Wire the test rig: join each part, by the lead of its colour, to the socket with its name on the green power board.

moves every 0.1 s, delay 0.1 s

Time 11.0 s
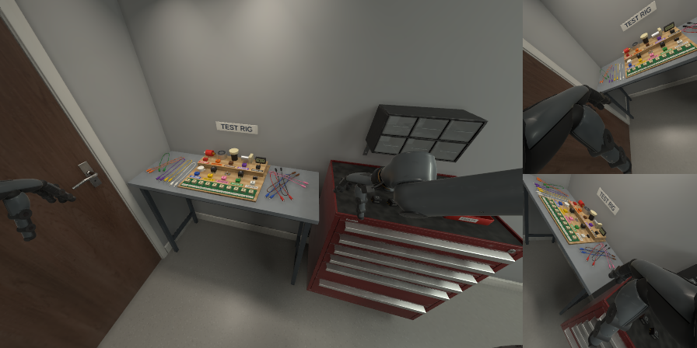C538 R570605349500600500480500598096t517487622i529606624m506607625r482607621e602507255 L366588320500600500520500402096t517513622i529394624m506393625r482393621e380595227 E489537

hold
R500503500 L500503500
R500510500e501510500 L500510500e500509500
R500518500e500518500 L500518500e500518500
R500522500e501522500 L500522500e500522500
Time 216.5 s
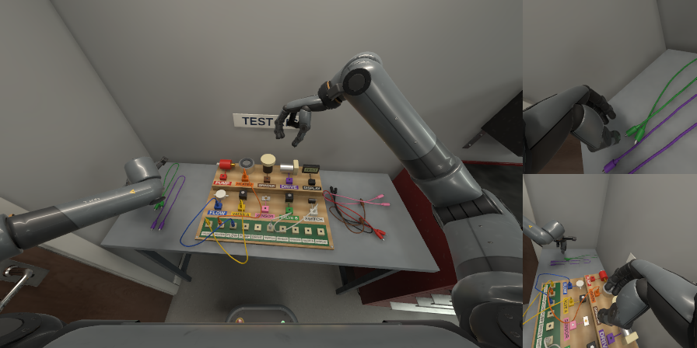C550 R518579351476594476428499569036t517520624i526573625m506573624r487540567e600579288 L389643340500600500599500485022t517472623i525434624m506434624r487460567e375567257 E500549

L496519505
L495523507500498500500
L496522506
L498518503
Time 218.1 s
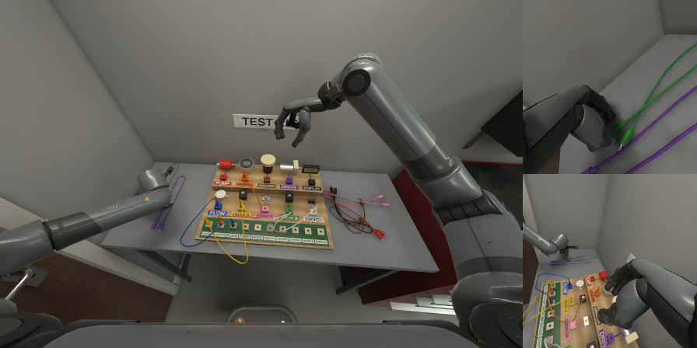C550 R518580351476594476428499569036t517520624i526573625m506573624r487540567e600579288 L387658343500600500599500487022t517472623i525434624m506434624r487460567e379577261 E500549

L501502503
L501502503
hold
L500501500
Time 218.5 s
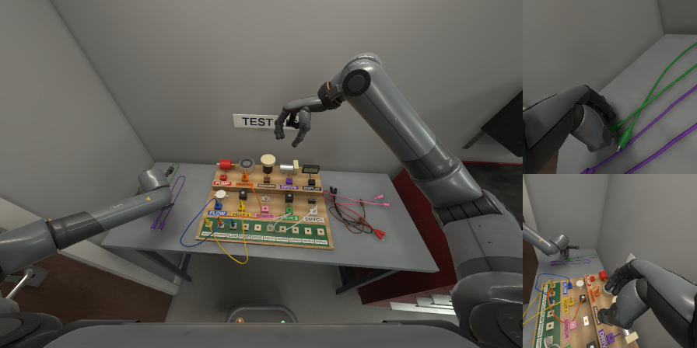C550 R518580351476594476428499569036t517520624i526573625m506573624r487540567e600579288 L387659343500600500599500487022t516472623i525434624m506434624r487460567e380578262 E500549

hold
hold
Lt501496500i500504500m500505500
hold
L500502500i500504500m500505500
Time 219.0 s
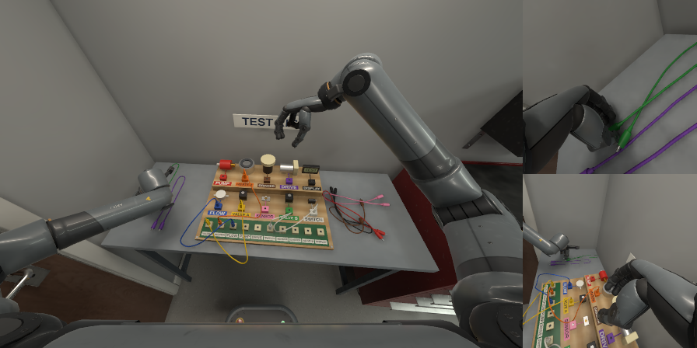C550 R518580351476594476428499569036t517520624i526573625m506573624r487540567e600579288 L387659344500600500599500487019t516471624i525436625m506436625r487460567e380578262 E500549

Lt500496500i500505500m500505500
Lt500496500m500505500
Lt500495500i500505500m500505500
L499502500t500497500i500505500m500503500
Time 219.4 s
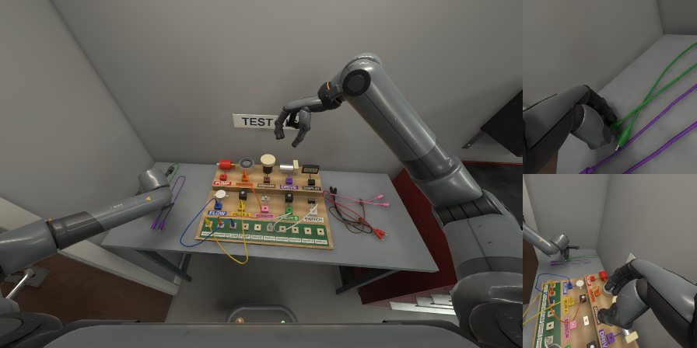C550 R518580351476594476428499569036t517520624i526573625m506573624r487540567e600579288 L387659344500600500599500487011t516469624i525441625m506442625r487460567e380578262 E500549

Lt500499500i500505500m500500499
Lt501494499i500501500m500502499
Lt501488497i500503499m500505498r500500498
Lt502482494i500505497m500507497r500500497
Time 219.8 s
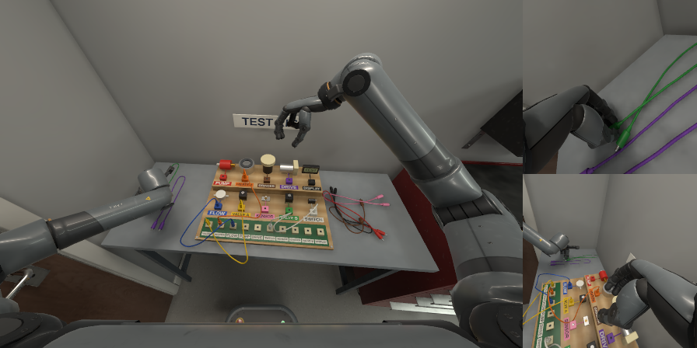C550 R518580351476594476428499569036t517520624i526573625m506573624r487540567e600579288 L387659344500600500599500487010t516469624i524443625m506443624r487460567e380578262 E500549

L500501500i500506497m500507497
L499501500t502483495i499508497m500508497r500500497
L499502500r500500497
hold
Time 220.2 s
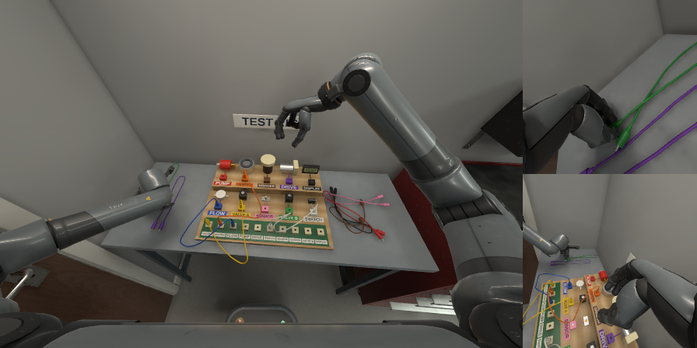C550 R518580351476594476428499569036t517520624i526573625m506573624r487540567e600579288 L387659344500600500599500487007t516467624i524443625m506444625r487460563e380578262 E500549

Lr500500497
hold
hold
L500500500r500499498
L500498500499501500500
